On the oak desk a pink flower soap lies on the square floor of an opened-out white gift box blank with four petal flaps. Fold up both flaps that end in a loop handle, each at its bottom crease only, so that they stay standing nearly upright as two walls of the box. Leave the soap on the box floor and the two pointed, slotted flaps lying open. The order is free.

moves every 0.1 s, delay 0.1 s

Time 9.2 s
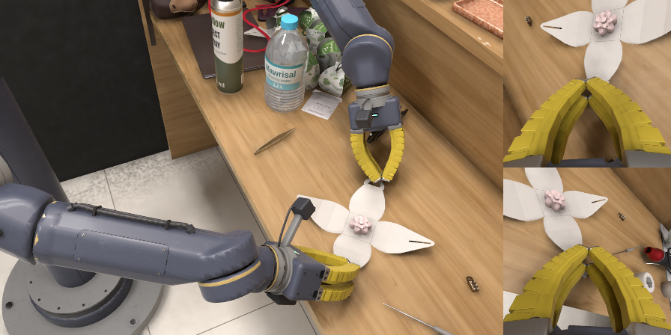C548 R535659336579557522553454428000e407601336 L560660388517578440408535519000e502569479

R502499503 L498499497
R500498502 L499495498
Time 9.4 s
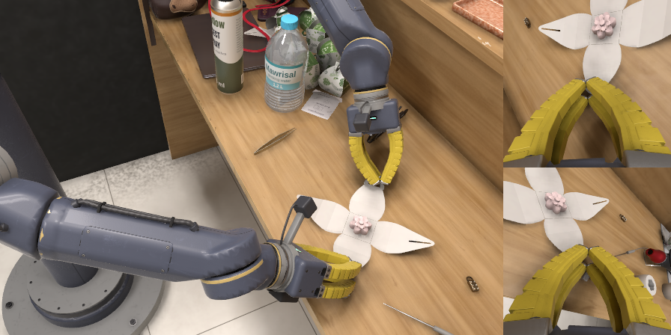C548 R536659337579557522553454428000e408600337 L559661387517578440408535519000e502569478

R500494502 L499492498
R501490502 L499487497
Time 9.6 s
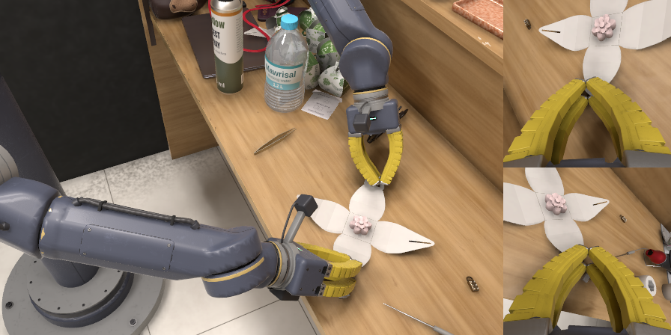C548 R536659338579557522553454428000e408600337 L559660386517578440408535519000e502568478

R502487503 L498484494
R503484506 L496481492
